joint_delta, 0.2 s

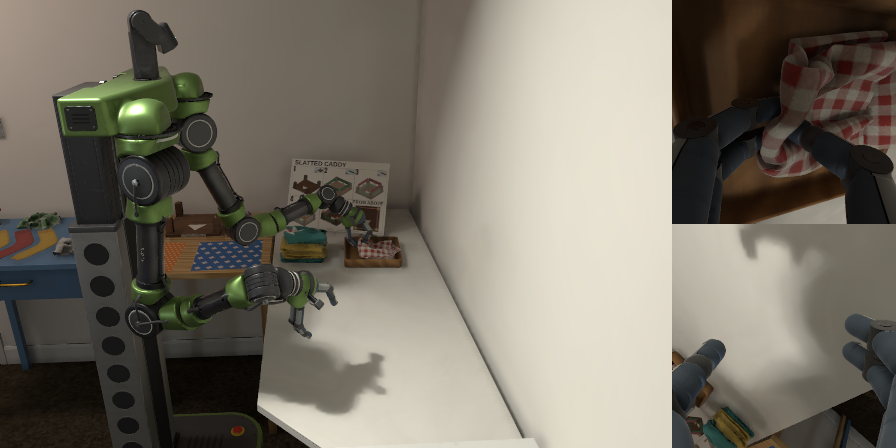R joints 22 -15 136 57 -78 132, 444 -204 152, 36 34 -87, -70 -53 -49, 90, tips 0 -54 146, 12 53 147, -12 53 147. L joints 33 16 86 40 -56 134, 625 477 42, 33 -2 -94, 94 -7 33, 0, tips 0 5 141, 12 -8 144, -12 -9 144. Torso joints 583. Base. Camera 427 -1431 914, 5 92 -38, 100 -5 0

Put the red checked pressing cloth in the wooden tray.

R500500500500500500501t500500500i500500500m500500500 L500497503497497501500t500482490i500516492m500516492 B500500500
